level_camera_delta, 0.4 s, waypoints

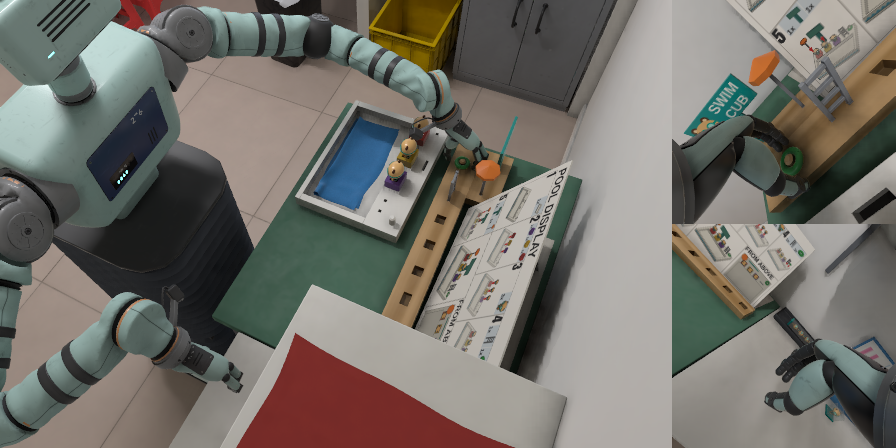R -248 905 244, 0 100 0, 90 0 -44, 24, tips 12 21 104, 18 58 105, 4 58 105. L 223 1021 758, 0 100 0, -91 0 42, 48, tips 13 -9 105, 18 -70 105, 3 -70 105. Base. Camera 1056, -6 86 51, 100 6 0

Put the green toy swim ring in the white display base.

R500500500500500500501t501499500i500500500m500500501 L500500500500500500485t499492500i500509500m500509501 B500500500
